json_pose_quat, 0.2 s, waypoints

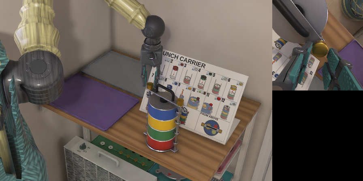R 328 -626 1128, 1 0 -100, 34 94 0, 31. Base. Camera -882 -269 1985, 79 -20 -59, -23 -97 2
{"arm": {"position": [0.328, -0.626, 1.128], "rotation": [0.004, 0.174, 0.985, -0.001], "gripper": 0.031}, "base": [0.000, 0.000, 0.000]}

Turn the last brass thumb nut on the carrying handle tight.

{"arm": {"position": [0.328, -0.617, 1.128], "rotation": [0.002, -0.056, 0.998, -0.003], "gripper": 0.040}}
